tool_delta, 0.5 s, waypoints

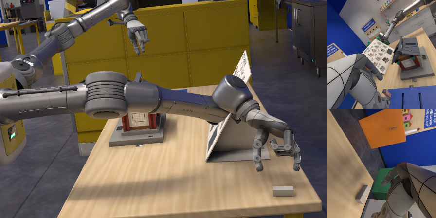R 236 480 1064, -10 78 -62, 98 -2 -19, 48, tips 11 7 133, 16 94 135, 6 47 80, -11 43 71. L -135 297 2024, 13 96 -24, -44 27 86, 28, tips 14 -20 134, 16 -82 135, 7 -47 80, -11 -43 71. Base. Camera 536, -3 27 96, 99 11 0

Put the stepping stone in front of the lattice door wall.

R514509528498498500501t501500500i500500500m500500500r500500500 L500500500500500500500t500500500i500500500m500500500r500500500 B500500500
